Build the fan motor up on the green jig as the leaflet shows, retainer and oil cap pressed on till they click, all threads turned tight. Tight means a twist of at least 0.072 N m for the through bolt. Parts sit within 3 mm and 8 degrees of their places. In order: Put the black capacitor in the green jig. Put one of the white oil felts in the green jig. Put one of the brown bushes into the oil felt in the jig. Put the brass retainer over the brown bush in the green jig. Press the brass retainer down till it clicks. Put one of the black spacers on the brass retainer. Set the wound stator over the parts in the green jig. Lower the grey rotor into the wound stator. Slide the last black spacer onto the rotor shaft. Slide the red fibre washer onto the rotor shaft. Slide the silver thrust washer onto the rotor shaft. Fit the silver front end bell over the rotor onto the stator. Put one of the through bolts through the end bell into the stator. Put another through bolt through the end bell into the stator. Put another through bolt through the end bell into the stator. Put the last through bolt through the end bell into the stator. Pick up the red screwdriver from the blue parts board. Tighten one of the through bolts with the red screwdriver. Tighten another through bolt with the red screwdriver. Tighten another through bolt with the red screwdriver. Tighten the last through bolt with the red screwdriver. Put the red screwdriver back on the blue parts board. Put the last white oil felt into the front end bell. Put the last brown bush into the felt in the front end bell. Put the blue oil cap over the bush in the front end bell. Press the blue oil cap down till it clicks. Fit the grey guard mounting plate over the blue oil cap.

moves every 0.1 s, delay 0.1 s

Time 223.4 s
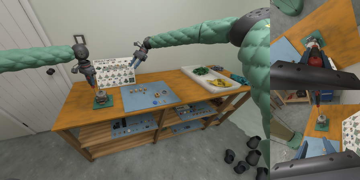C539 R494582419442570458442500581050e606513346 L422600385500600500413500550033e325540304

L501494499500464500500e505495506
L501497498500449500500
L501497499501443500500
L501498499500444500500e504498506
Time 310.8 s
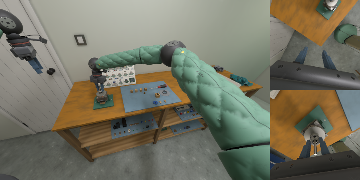C539 R429624395497599486598500481029e547539361 L367565368500600500558500419049e309550263

R501503499
R501502499
R501501499
R502500500
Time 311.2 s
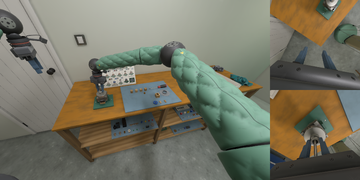C539 R429626396497599486598500481029e547540361 L367566368500600500558500419049e309550263

R502500501
R502499501501500500500
R501499500505500499500
R501499499509500498500
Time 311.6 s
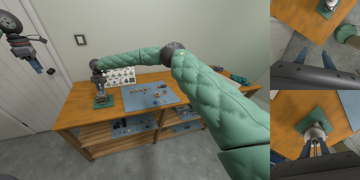C539 R429626396497599487598500481029e547540361 L367565368500600500558500419049e309550263

R501499498510500498500
R501499497508500499500
hold
hold
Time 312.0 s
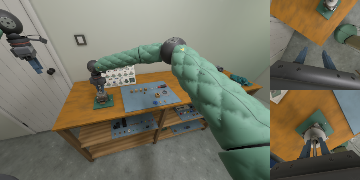C539 R429627396500600499598500481029e547535360 L367566368500600500558500419049e309550263

R501498499500500500500
hold
R501498498500500500510
R501498498500500500507
hold
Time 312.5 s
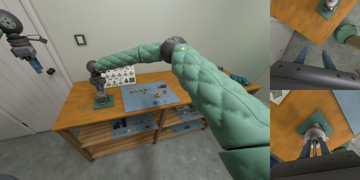C539 R429627396500600500598500481029e546534360 L367566368500600500558500419049e309550263

hold
hold
hold
hold
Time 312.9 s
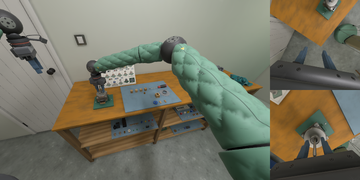C539 R429627396500600500598500481039e546534360 L367566368500600500558500419049e309550263

hold
hold
R501490499
R503483501
R514485516e500499500
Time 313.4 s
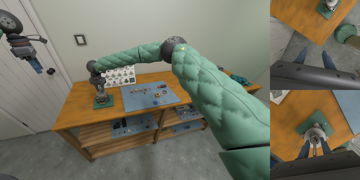C539 R429626396500600500598500481036e547534360 L367566368500600500558500419049e309550263

R527493533501500500494
R536500547
R538505549
R539507550
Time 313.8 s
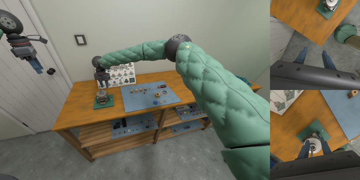C539 R438622408500600500598500481032e552533360 L367566368500600500558500419049e309550263

R540507547
R543507544
R547508538e512518503
R553508530e519514502
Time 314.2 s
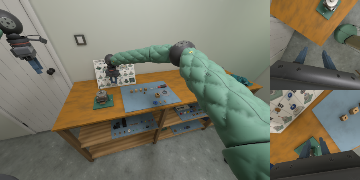C539 R454626428500600500598500481030e560540361 L367566368500600500558500419049e309550262

R560508523e527513502
R562509511500500500500e536509499
R563509500
R561508490
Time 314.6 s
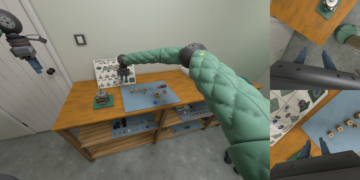C539 R477630438500600500598500481030e575541361 L367565368500600500558500419049e309550262

R562507484
R560507479e548500489
R558507477e546500487
R557508478e544502486
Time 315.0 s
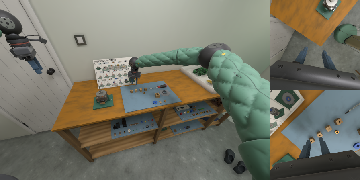C539 R501634432500600500598500482030e597540357 L366566368500600500558500419049e308550262

R552510480e538506487
R538512485e524508492
R522513491
R508508496
